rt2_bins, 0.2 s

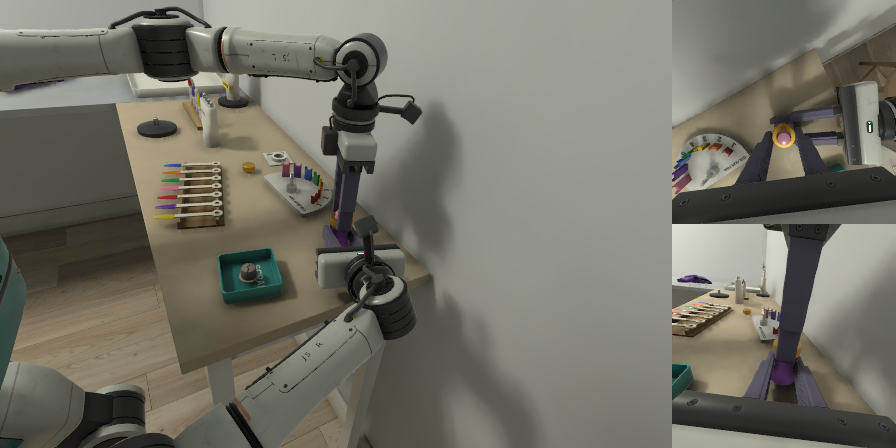R 595 109 21, 19 94 -29, 98 -20 0, 32. L 593 99 66, 0 0 -100, -25 -97 0, 40. Base. Camera 333 -380 437, 38 72 -58, 91 -40 10

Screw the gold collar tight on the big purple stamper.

0 128 128 128 128 128 128 255 128 128 128 128 128 44 195 128 128 128
